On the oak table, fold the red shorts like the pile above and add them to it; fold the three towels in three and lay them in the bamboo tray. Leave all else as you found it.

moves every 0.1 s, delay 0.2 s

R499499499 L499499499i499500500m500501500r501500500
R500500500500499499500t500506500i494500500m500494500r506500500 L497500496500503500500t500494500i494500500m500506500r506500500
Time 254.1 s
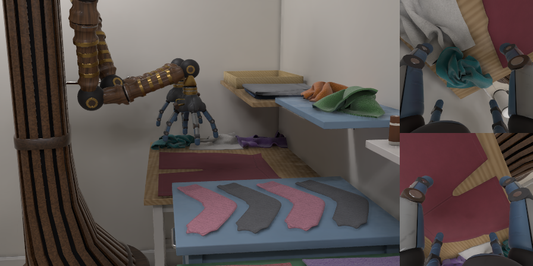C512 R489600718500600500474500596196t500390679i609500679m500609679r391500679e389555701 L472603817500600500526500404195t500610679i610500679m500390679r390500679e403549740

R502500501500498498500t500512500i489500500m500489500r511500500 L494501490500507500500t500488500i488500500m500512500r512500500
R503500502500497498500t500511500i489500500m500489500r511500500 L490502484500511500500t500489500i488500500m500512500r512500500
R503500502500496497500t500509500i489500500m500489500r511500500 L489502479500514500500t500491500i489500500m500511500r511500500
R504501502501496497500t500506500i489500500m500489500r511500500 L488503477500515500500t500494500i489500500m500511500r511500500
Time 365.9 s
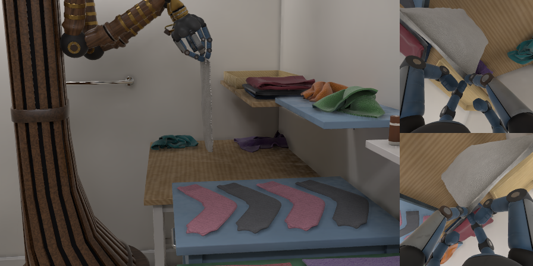C512 R504517710545587518588453509003t500491678i534500632m502514680r466500633e379502693 L498517768548587491412547491001t500508677i534500632m498486680r466500632e375508781

hold
hold
hold
hold
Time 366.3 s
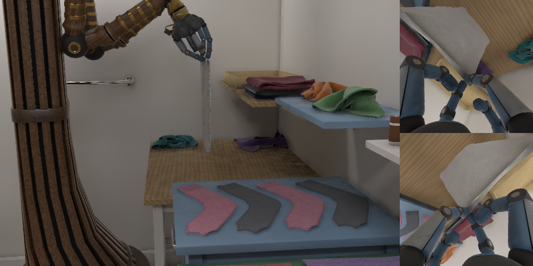C512 R504517710545587518588453509003t500491678i534500632m502514680r466500633e379502693 L498517768548587491412547491001t500508677i534500632m498486680r466500632e375508781

hold
hold
hold
hold
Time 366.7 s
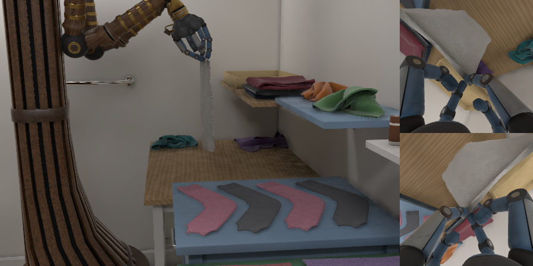C512 R504517710545587518588453509003t500491678i534500632m502514680r466500633e379502693 L498517768548587491412547491001t500508677i534500632m498486680r466500632e375508781

hold
hold
hold
hold
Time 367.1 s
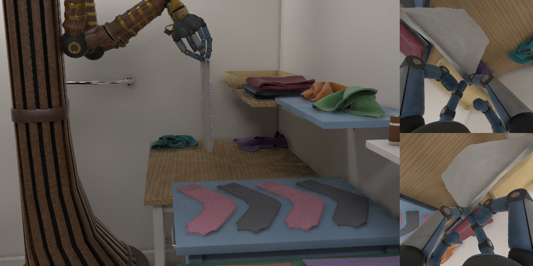C512 R504517710545587518588453509003t500491678i534500632m502514680r466500633e379502693 L498516768548587491412547491001t500508677i534500632m498486680r466500632e375508781

hold
hold
hold
hold
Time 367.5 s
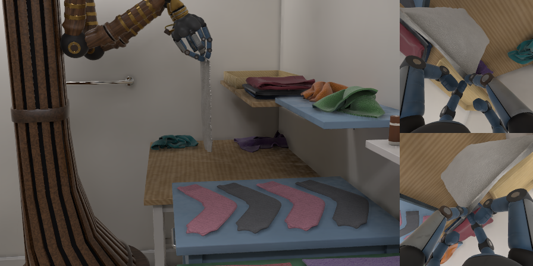C512 R504517710545587518588453509003t500491678i534500632m502514680r466500633e379502693 L498516768548587491412547491001t500508677i534500632m498486680r466500632e375508781

hold
hold
hold
hold
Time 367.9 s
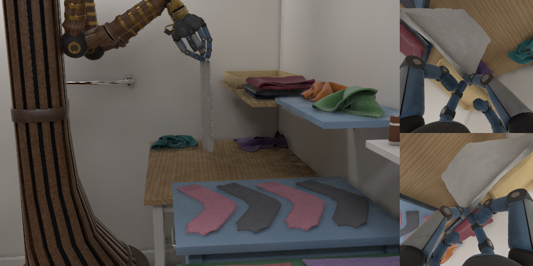C512 R504517710545587518588453509003t500491678i534500632m502514680r466500633e379502693 L498516768548587491412547491001t500508677i534500632m498486680r466500632e375508781

hold
hold
hold
hold
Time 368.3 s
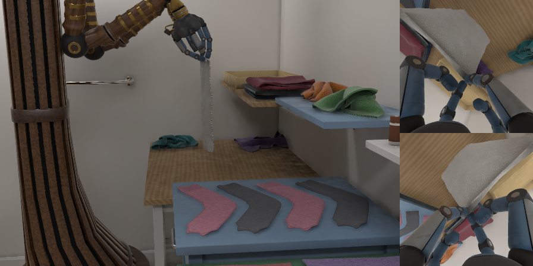C512 R504517710545587518588453509003t500491678i534500632m502514680r466500633e379502693 L498516768548587491412547491001t500508677i534500632m498486680r466500632e375508781

hold
hold
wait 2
Re503502495
Re504504487
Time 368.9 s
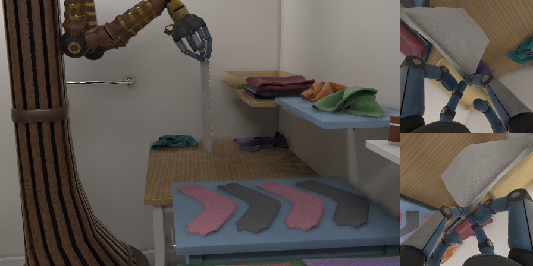C512 R504517710545587518588453509003t500491678i534500632m502514680r466500633e379502693 L498516768548587491412547491001t500508677i534500632m498486680r466500632e375508781

Re506505483
Re506505482
Re506505483
Re507504484
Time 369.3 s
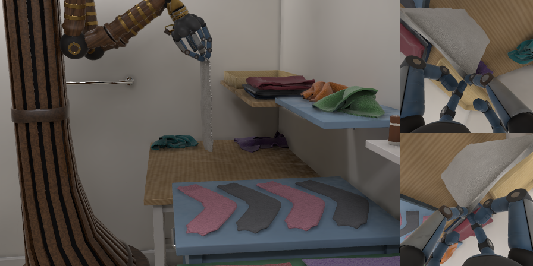C512 R504517710545587518588453509003t500491678i534500632m502514680r466500633e380504687 L498516768548587491412547491001t500508677i534500632m498486680r466500632e375508781

Re507504485
Re507503485
Re506503486
Re506503488
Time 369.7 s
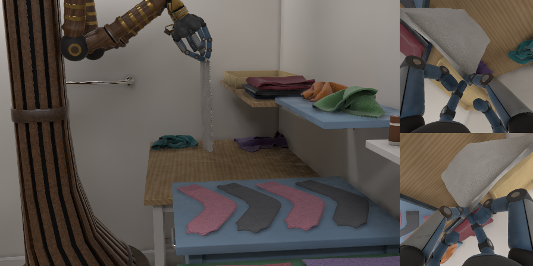C512 R504517710545587518588453508003t500491678i534500632m502514680r466500633e382506680 L498516768548587491412547491001t500508677i534500632m498486680r466500632e375508781

Re506503488
R498499499e506502488
Re506502489
hold
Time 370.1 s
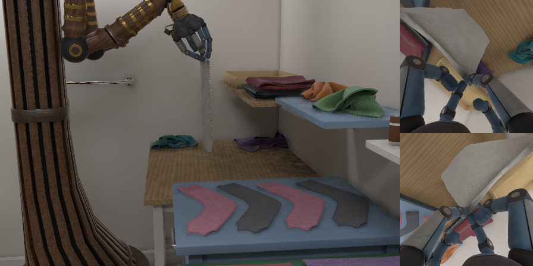C512 R504517710545587518588453509003t500491678i534500632m502514680r466500633e384506675 L498516768548587491412547491001t500508677i534500632m498486680r466500632e375508781

Re506501491
L499499500
Re506501490
R499500499
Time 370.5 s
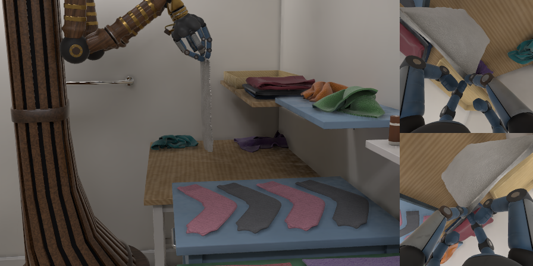C512 R504517710545587518588453509003t500491678i534500632m502514680r466500633e385507672 L498516768548587491412547491001t500508677i534500632m498486680r466500632e375508781

R503501500e506501493 L503501500500500499500
R510505500500500498500e506501495 L510504501500500497500
R520509502501500495500 L520509502500500495500
R529514503501500493500 L529514503501500494500
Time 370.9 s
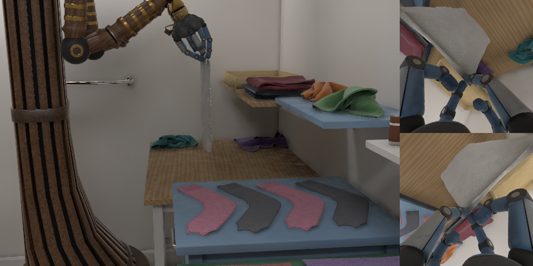C512 R504517710545587518588453508003t500491678i534500632m502514680r466500633e386507669 L499517768548587491412548491001t500508677i534500632m498486680r466500632e375508781

R533517503501500493500 L532517503501500493500
R531519503501500494500 L530518503501500494500
R524518502501500496500 L525518503500500495500
R518518501 L518518502
